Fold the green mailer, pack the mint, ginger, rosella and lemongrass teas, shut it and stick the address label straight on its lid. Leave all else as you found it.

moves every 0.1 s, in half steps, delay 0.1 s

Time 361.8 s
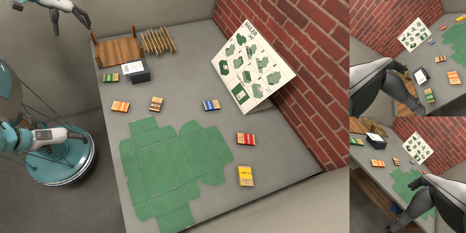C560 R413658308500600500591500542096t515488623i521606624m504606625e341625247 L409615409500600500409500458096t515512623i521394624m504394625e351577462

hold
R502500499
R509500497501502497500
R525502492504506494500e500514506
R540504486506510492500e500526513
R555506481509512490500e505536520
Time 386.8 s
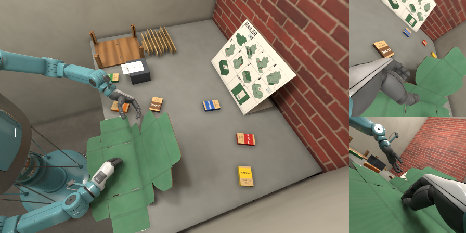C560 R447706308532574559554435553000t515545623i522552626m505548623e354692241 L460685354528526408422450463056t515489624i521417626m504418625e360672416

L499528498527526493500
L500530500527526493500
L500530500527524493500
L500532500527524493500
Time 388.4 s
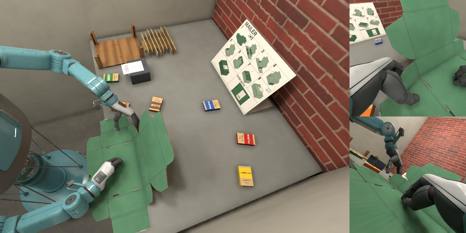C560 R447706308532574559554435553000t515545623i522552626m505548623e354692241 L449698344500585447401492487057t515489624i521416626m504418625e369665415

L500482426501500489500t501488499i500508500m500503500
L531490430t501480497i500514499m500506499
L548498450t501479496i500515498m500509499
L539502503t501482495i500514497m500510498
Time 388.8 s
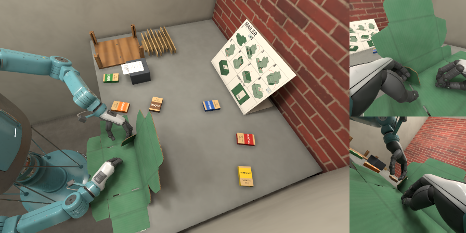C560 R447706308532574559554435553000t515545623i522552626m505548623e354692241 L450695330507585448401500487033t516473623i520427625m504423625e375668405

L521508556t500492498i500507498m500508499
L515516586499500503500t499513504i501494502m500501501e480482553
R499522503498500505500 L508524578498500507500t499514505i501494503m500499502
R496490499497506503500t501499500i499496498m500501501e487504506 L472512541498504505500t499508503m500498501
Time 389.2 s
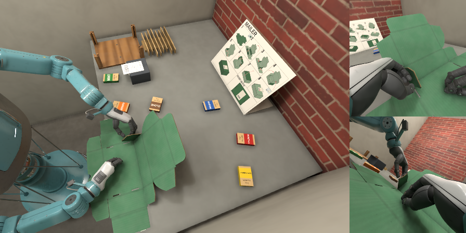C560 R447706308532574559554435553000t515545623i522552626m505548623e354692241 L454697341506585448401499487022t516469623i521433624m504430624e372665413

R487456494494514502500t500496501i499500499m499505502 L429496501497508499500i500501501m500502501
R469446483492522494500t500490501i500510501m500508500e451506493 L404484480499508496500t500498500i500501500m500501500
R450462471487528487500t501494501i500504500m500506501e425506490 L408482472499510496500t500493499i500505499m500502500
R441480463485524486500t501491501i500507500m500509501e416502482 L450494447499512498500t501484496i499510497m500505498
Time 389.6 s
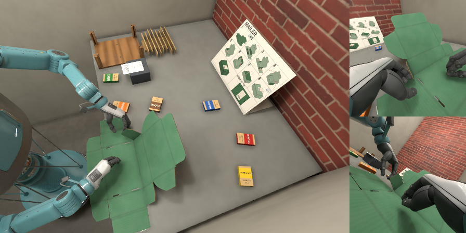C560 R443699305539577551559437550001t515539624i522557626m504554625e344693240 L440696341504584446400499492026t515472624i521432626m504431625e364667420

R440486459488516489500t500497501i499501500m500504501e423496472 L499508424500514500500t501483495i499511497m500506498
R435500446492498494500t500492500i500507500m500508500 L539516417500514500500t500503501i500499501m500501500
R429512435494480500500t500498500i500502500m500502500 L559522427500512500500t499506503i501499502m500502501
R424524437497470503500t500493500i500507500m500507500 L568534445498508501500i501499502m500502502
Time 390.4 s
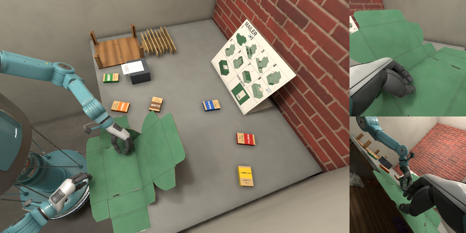C560 R418701287539578548550438561026t515527624i521567626m504567625e331678207 L452705319498584445400500505007t515464624i521442625m504442623e377669399

Rm500510500 L495536504501500504500t500496500i500505500
Lt500496500i500505500m499499503
Lt500496500i500504500
Lm499498504
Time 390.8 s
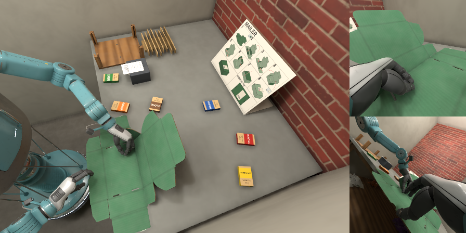C560 R418700288539579548550438561049t515515624i521579626m504579625e331678208 L453705319499583445400502505000t515460624i521447626m505446621e377669399

hold
hold
R504502501 Lm500499504
hold
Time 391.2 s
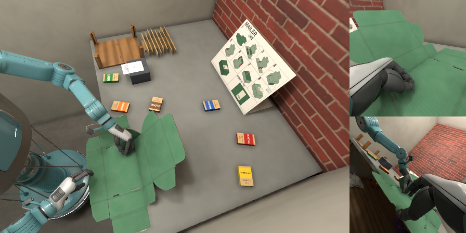C560 R418700288539579548550438561050t515514624i521580626m504579625e331678208 L453705319499583445400502505000t515459625i522448626m504446622e377669399

hold
Lm499499503
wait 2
R501538502502498499500t500497500i500502500m500503500e508496493
R508570504t500498500m500502500
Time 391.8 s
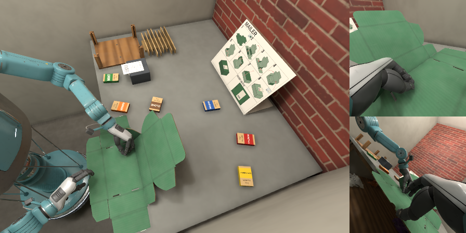C560 R418703288539578549549438561051t515514624i521580626m504580625e332678207 L453705319499583445400503505000t515459625i522448626m504447622e377669399

R535556509502504499500t500495500i500505500m500505500 Lm500500503
R557510518500508500500t500498500i500502500m500502500 Lt500497499i499504499m500495503
R547462520498512501500t500494500i500505500m500505500 Lt500495498i499505498m500496502
R529432511497516503500t500498500i500502500m500502500 Lm499496503
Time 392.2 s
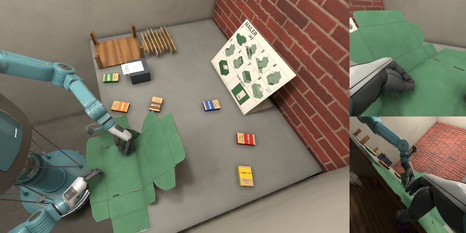C560 R426707291541578547552438559062t516507624i521584626m504584625e337683214 L453705319499583445400502505000t515458624i521449626m505446621e377669399

R530422507496518508500t500496500i500506500m500506500
R540428512494516513500i500503500m500504500 Lt501496499
R552442516493514522500t499497501i500506500m500506500
R559458518491512529500t499500501i500503500m500503500e589516569
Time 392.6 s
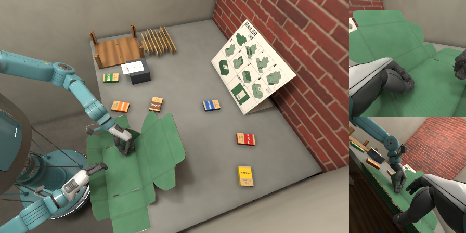C560 R434693293538583540563445554076t516499624i521589626m504590625e342690228 L453705319499583445400502505000t514458624i521449626m504445621e377669399

R562474519490512533500t499498501i500506500m500506500
R562484519492510532500i500505500 Li500503499
R562496519494508532500t499501501i500506500m500506500
R560504520494508532500t499503501i500505500m500505500 Lt501497499
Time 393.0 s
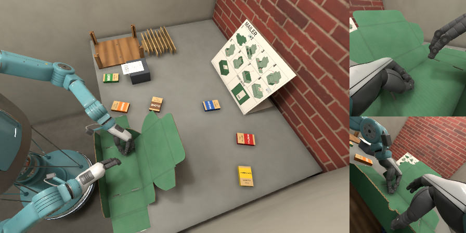C560 R445690297520592533578464552092t516489623i522596626m504596626e362689239 L453705319499583445400502505000t514458624i521448626m504446621e377668399

R555508517494508525500t499504502i500504500m500505500
R546510516493506522500i500504500m500504500
R525512511488502521500t499505502i500504500m500504500
R504510505482498523500t499506502m500503500
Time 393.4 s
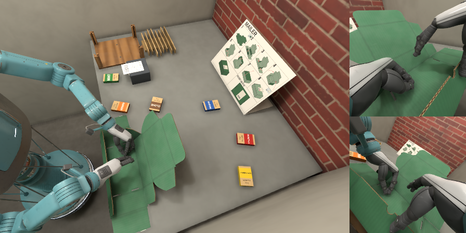C560 R453693300505596527585482550096t515486622i522602625m504602626e375685245 L453705319499583445400502505000t514458624i521448626m504446621e377668399

R489510504479494524500t499505501i500504499m500505500
R484512501476492523500e540476499
R479516494475494519500e533476485
R478518486472498512500e519484481
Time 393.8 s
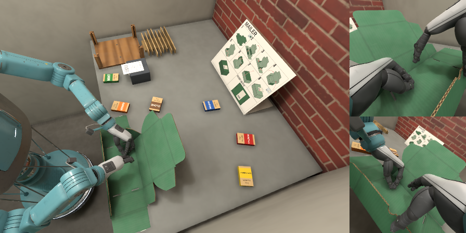C560 R449695299488599510583504555096t515489623i522606624m504606626e382680244 L453705319499583445400502505000t514458624i521448626m504446621e377669399

R481522477473508501500
R487524475477516493500
R488526479480516490500t500501500
R489526487482514491500
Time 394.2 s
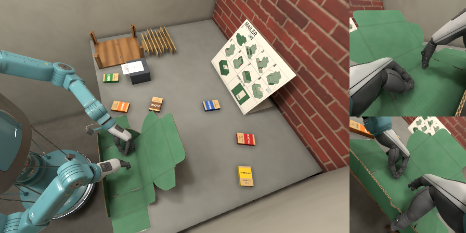C560 R445699294491599494588511546096t515490623i522606624m504606626e381680242 L453705319499583445400502505000t514458624i521448626m504446621e377669399

R487530492490508495500t500500499
R490530495t500502500
R490530497t501503500 Li500503499
R493528498500500500500t501504501 L487526506m500498503
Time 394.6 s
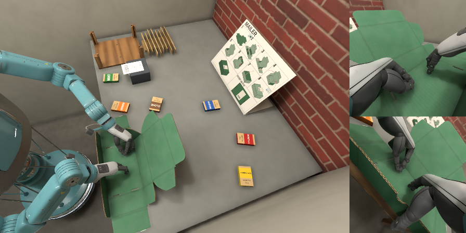C560 R443704292494599490590510542096t515490622i522606624m504606626e377683241 L452705319499583445400502505000t514458624i521448626m504445621e377669399

R495524498 L476494510504496505500t500500499i500500499
L463458517503494503500t500503500i500496500
Rm501499501 L460440518501492497500t500509500i500491500m500496502
Rm501499501 L458446521501492496500t500509500i500490501
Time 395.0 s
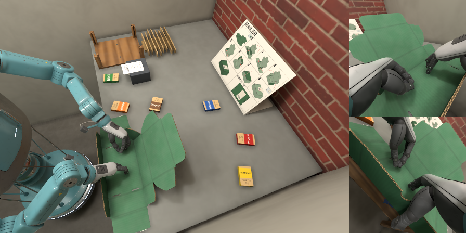C560 R442705292497600491590507542096t516493623i522606624m504607625e375684240 L446698322501584446400502502002t514461624i522445626m504443624e375669404

L458458521502492495500i500494500
L455462522504494494500t501502500
Rm501498501 L439466532509490490500t501503501i499498500m500497500
L423472541517486488500e465502540
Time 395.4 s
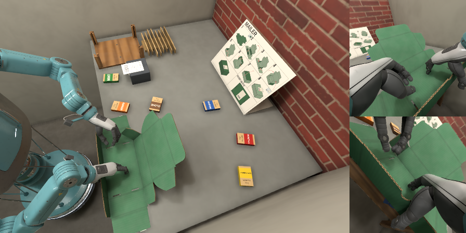C560 R442705292497600491590507542096t516493623i522606624m504607625e375684240 L436689327509586450400508496014t515468624i521438626m505439625e369670410

R497518499 L421482535519486483500t500505500i500495500m500495500
L432494523519486476500t500502500i500498500m500499500
Rm501498502 L446502514517486471500t500506500i500494500m500494500
L460504507516486471500t500511500i500490500m500490500
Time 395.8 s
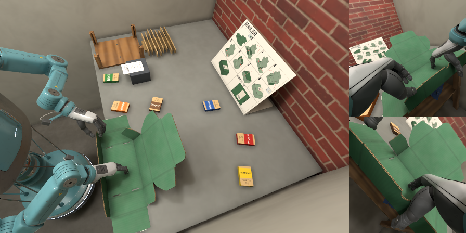C560 R442705292497600491590507542096t516493623i522606624m504607624e375684240 L422687333529588463404526487023t515472625i521434626m505434625e361673414

L478504503509492482500t500512500i500488500m500488500
hold
L502502499502500499500
Rm501498502
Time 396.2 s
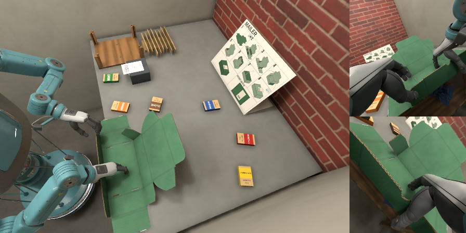C560 R442705292497600491590507542096t516493623i522606624m504607625e375684240 L419687334537587468407534485046t515483625i521423626m504423625e358676413

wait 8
Rm501498501
hold
hold
hold
hold
hold
hold
Rm502498501
hold
hold
Rt499501500
hold
hold
hold
Rm501497501
hold
hold
hold
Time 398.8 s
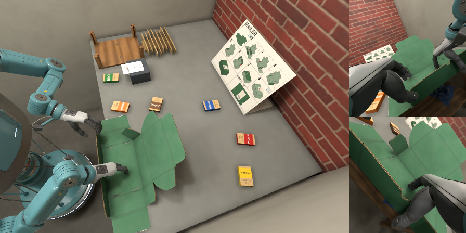C560 R442705292497600491591506542096t515493623i522606624m504607625e375684240 L419687334537587468407534485046t515484625i521422626m504423625e358676413

hold
Rt500500501
L504508501t500503500i500497500m500497500
L514528504501500504500
Rt501501500 L525546506502498506500
L532552506504498505500t500503500i500497500m500497500e502500499
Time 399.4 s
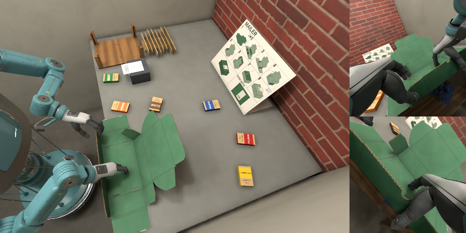C560 R442705292497600491591507542096t516492624i522606624m504607625e375684240 L421692335536588469407532485051t515486625i521420626m504420626e357676413

L534544505504498501500e504498499
Rm500497502 L539518510502498487500
Rt500501500 L544494510501500472500
L543486508501500466500
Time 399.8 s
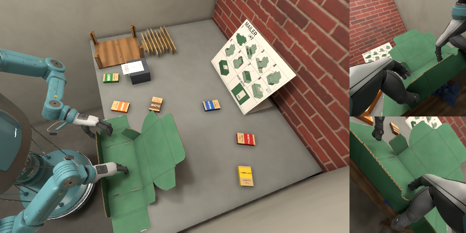C560 R442705292497600491590506542096t516493623i522606624m504607625e375684240 L429696336543585471410541484057t515489625i521418626m504418625e357676413

L540486501500500464500
Rm501496502 L535486492500500464500t501498500
L531488481502502468500t501497500e500512481
Rt499500500 L532492464498506475500e514510474
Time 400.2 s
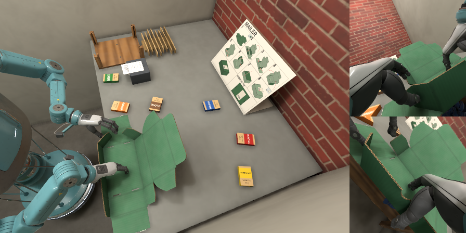C560 R443705292497600491590506542096t516493623i522606624m504608625e375684240 L437693335563572472423562485058t514491624i521417626m504418625e356678411

L533496455494510489500t501496500
Rm502494502 L529502462492510507500
L523504473490510520500t502497500
L516506480489508529500
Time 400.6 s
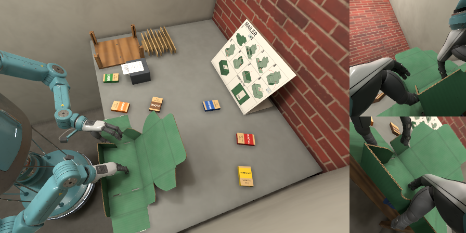C560 R443705292498600491591506542096t516492623i522606624m504608625e375684240 L443693327560572464421560488055t514488624i521417626m504418625e361678407

Rm502493502 L511506483489508529500
L508504491
hold
Rm501492502 L500502500501500502500t502500500
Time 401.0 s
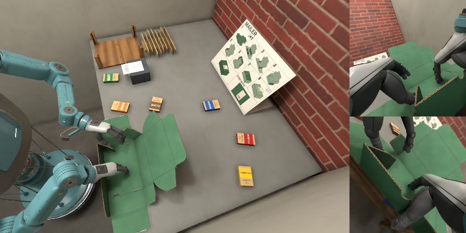C560 R443705292498600491591506542096t516492623i522606624m504608625e375684240 L444693325549577458413549488055t515487624i521417626m504418625e365676406

hold
Lt501501500
hold
Rm502491502 Lt501502500
hold
L504502499t501502500
